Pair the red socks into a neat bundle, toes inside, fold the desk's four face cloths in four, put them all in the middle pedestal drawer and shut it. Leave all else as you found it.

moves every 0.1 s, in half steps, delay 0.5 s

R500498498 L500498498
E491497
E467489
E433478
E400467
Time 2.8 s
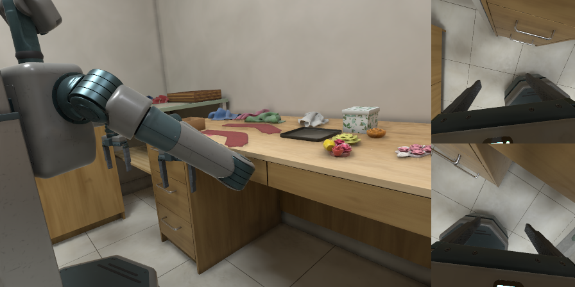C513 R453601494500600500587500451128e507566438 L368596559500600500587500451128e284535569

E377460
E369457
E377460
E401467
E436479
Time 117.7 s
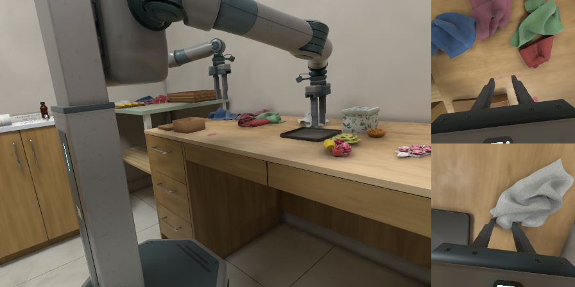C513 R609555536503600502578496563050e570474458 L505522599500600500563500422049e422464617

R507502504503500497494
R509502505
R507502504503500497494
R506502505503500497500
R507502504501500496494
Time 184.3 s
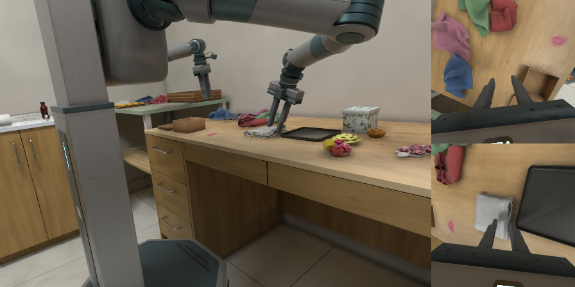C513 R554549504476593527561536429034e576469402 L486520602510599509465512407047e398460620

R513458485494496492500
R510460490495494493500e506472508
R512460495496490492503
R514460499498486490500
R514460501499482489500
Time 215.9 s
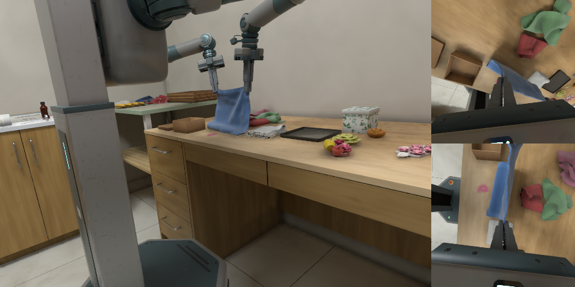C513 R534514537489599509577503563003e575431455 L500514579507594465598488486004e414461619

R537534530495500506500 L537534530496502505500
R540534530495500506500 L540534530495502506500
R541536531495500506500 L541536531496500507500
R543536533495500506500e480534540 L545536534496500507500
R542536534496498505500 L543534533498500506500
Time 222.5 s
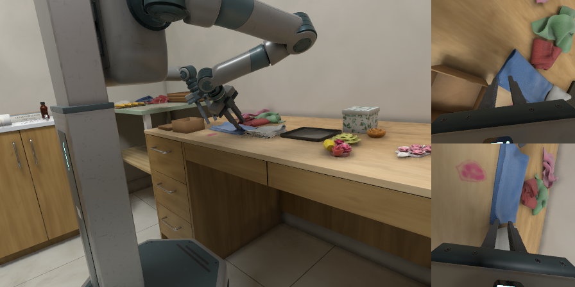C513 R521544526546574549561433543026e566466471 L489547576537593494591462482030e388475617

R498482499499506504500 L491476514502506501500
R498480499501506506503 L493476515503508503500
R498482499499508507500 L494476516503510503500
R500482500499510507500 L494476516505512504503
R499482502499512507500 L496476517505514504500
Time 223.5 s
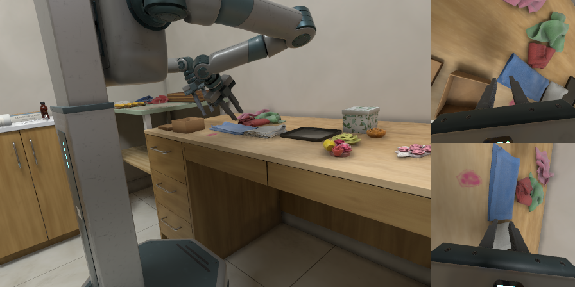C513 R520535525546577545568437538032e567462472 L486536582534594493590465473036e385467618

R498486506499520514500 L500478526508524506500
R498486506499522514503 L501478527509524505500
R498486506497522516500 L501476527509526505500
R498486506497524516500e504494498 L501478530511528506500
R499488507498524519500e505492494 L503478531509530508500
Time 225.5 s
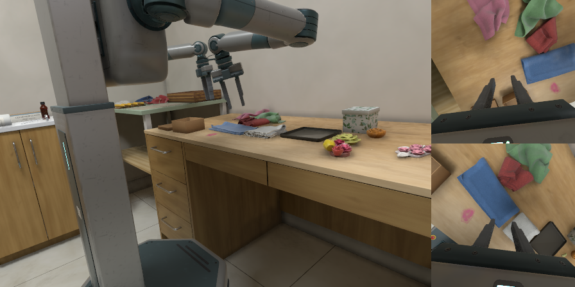C513 R520527535518598511595485474047e568464468 L490521612510599502536498407045e399454621

hold
hold
hold
R487502528497514500500 L497498516502512501500
R476506558494526501500 L496498533502524501500
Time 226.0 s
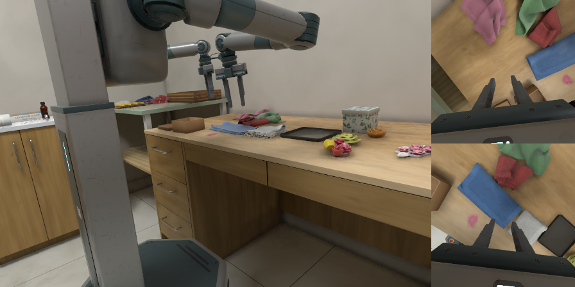C513 R520527537511599508593493464047e568466468 L491519616508600505524503403045e401452621

R465510580492536501500 L496498546503534503500
R464514584492538501500 L496500549503538503500
R465516580493538502500 L499498546504538501500
R470518574494536501500 L500496544504538501500
R471518570496532502500 L503496541504538501500
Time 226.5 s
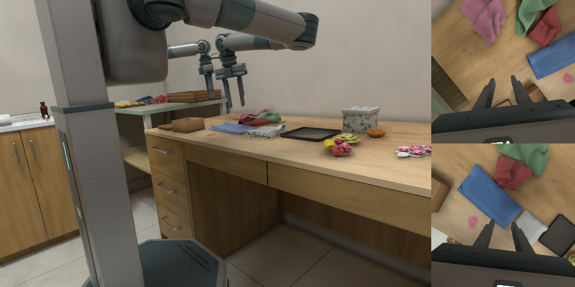C513 R519528541511599506590493458047e566466472 L491519618507600505518504402045e401452621

R471520567496530502500e440506564 L503496541503536503500
R472522562496528502500 L505498538503536503500
R473524558497526500500 L506498536503536503500
R474526554497522500500 L506498534504536501500e513494500
R475528549497520500500 L509496530504536501500
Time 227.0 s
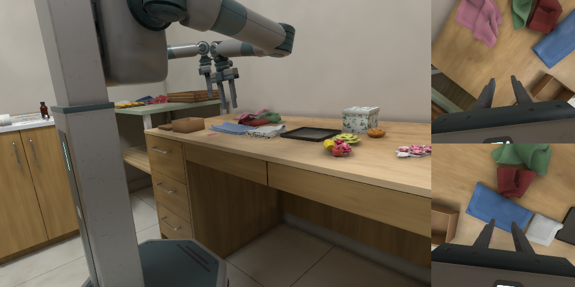C513 R512532558510599497576490436047e553469490 L491520629507600505491506401045e401452621

R477528543497516500500 L510496529504536501500
R478528539500512500500 L514496527503536503500
R481530533500508500500 L517498524503534503500
R480530528501506498500 L519498521503534503500
R481532523 L522498518503534503500
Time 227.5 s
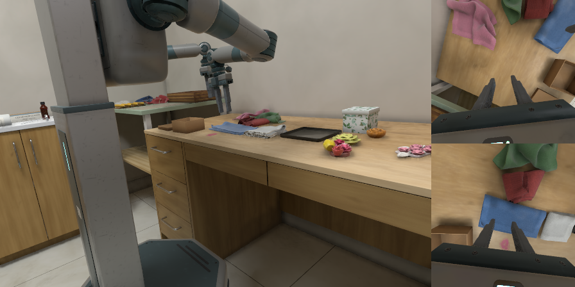C513 R506537571508599491563488423047e540470501 L492520637507600505465508407045e403451621

R481534520 L522500518503534503500
R483538517 L523504516502534501500
R486542514502500501500 L523506516502534501500
R488544511 L523508516502534501500
R491544508 L521508515502532504500
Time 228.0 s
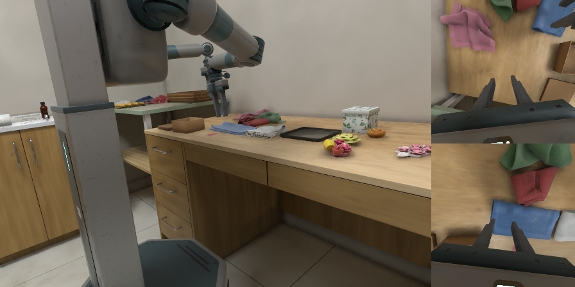C513 R502544578508599489558487419047e531473507 L496520643507600505442508419045e408451621

R495530503 L514506509
L507502504502512501500
R498502499
hold
hold
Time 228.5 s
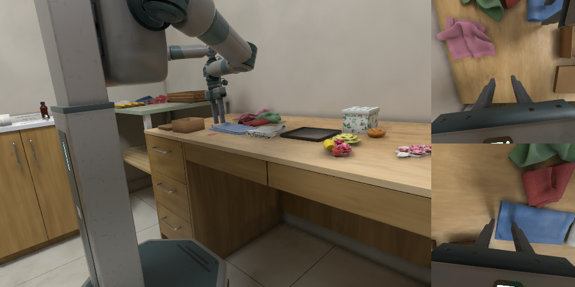C513 R499553582507599490558487419047e525478509 L500522647506600504424507436045e414452620

hold
R500498497
R500502497
R500504497
R500504497
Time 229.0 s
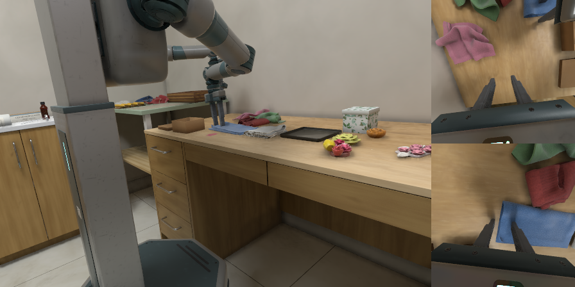C513 R499555582507599490558488419047e524479510 L501522647506600504420507440045e416452620

R500504497
hold
R501504496
R504502493 L500498497
R505502491498500499494
R507502488497500497500
R507500488497500497494
R509500486497500497500
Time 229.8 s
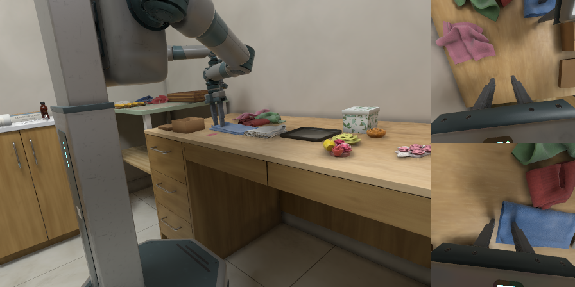C513 R499556582507599490558488419047e524479509 L501522647506600504420507440045e416452620

R507500488497500497494
R507502488495500496500
R506502487495500496494
R506500487495500496500
R507500488495500496494
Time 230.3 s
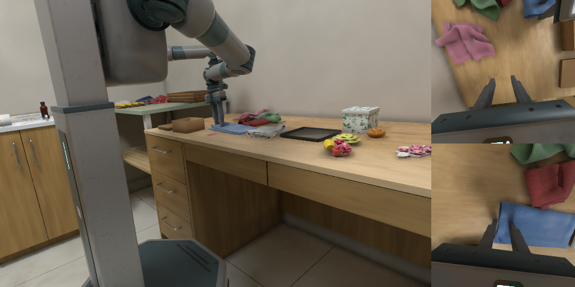C513 R500556581508599489558486419035e524479509 L501522647506600504420507440045e416452620

R506500489494500495500
R505502491495500496494
hold
R502502494498500499495
hold
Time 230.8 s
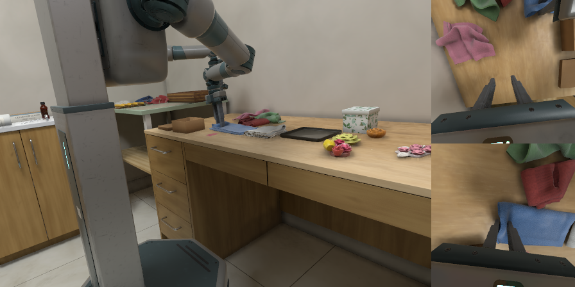C513 R501556579511598486557482420017e524479510 L501522647506600504420507440045e416452620

R501504496500500500496
R501504496500500500504
hold
hold
hold
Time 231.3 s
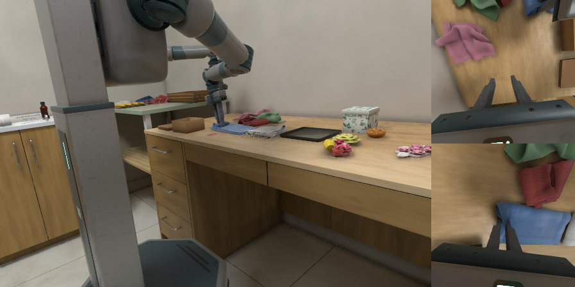C513 R502556579513598483557479421013e522479510 L501522647506600504420507440045e416452620

hold
R502496494
R502488494
R502480494
R504472493502500501500
R503462490505500504500
R506456487508500506500
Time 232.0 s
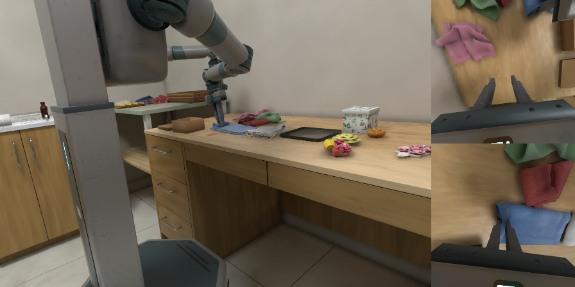C513 R502556579513598483557479421013e522479510 L501522647506600504420507440045e416452620

R510450482511502509500
R515446476514502511500
R520446470517500514500
R525448461517500514500
R530452454519500515500e582500428
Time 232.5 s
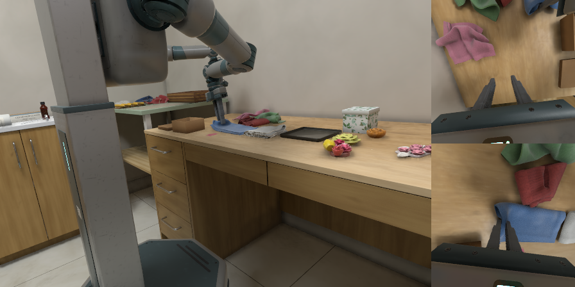C513 R502550577511598485557482420013e527477508 L501522647506600504420507440045e416452620

R532458449519500515500e581500424
R534466445519500515500
R536474444519500515500
R537482442520500517500
R538486441523500516500
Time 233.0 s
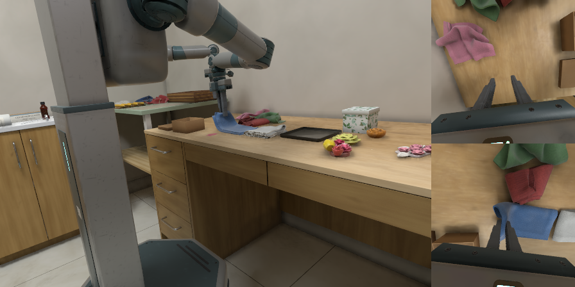C513 R507540571502600497558497419013e543476497 L501522647506600504420507440045e416452620

R541496438523500516500
R541508435523500516500
R539518436522500518500
R540526439522500518500
R534530445520500517500
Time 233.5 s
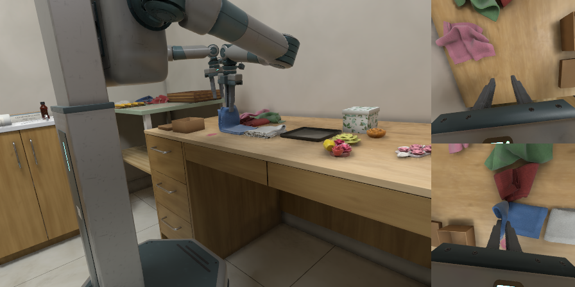C513 R514534560491599513557516420013e559479476 L501522647506600504420507440045e415452620

R531530453520500514500
R526532459518500512504
R522532464517500511500
R518536468514500511500
R515536476511500509500
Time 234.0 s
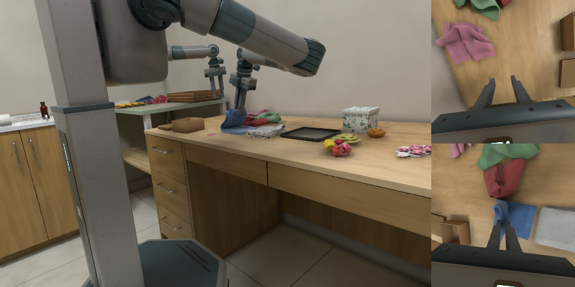C513 R523538547479594529554535424012e567488450 L501522647506600504420507440045e415452620

R510526485508502506500
R505514491
hold
hold
hold
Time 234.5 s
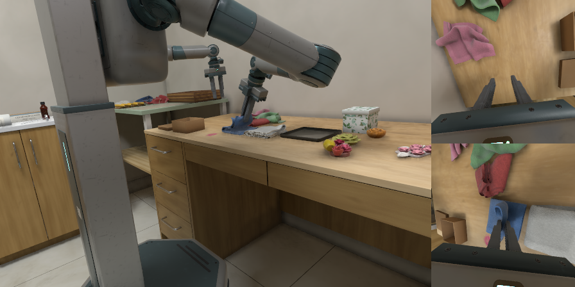C513 R527546540471588539551548429011e568495432 L501522647506600504420507440045e415452620

R498504499
R497510500501498498500
R494514501
R496516502e499500507
R496510502e499500507
hold
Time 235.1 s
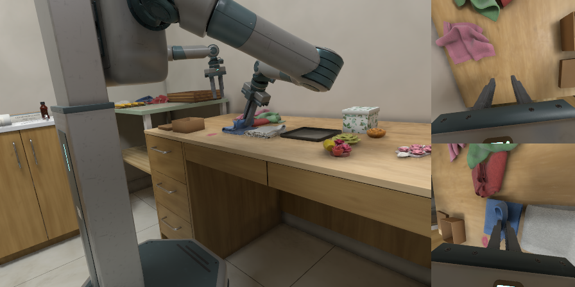C513 R528548540471586541549550429011e567497429 L501522647506600504420507440045e415452620

hold
hold
R502498494492500494510
R505496491485500490519
R507494488482500488500
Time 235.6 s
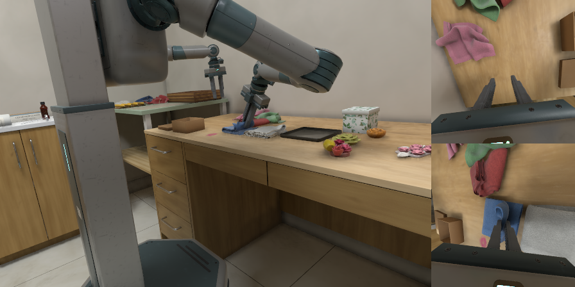C513 R527550540471586541550550430011e567497430 L501522647506600504420507440045e416452620

R510494485480500486500
R515492479482500488500
R518490471483500486504
R521490465486500489500
R522490464486500489500
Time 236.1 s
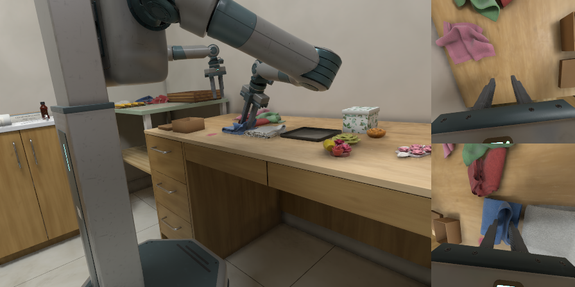C513 R528550539475590535552544427030e567495434 L501522647506600504420507440045e416452620

R524482465486500491500
R522474467486500491500
R521464468488500493500
R520460470492500494500
R520458472495498496500
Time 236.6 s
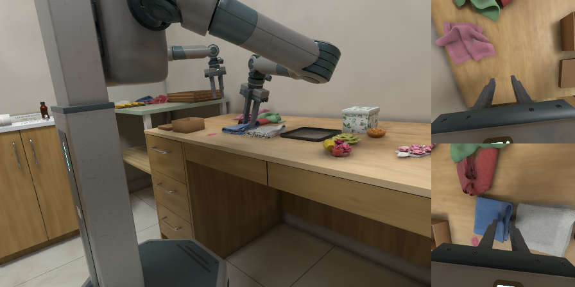C513 R532549534483595524555530422034e569491437 L501522647506600504420507440045e415452620

R519460474
R520462475500494497500
R519462477503492497503
R522462477504488495500
R521464478505486494500
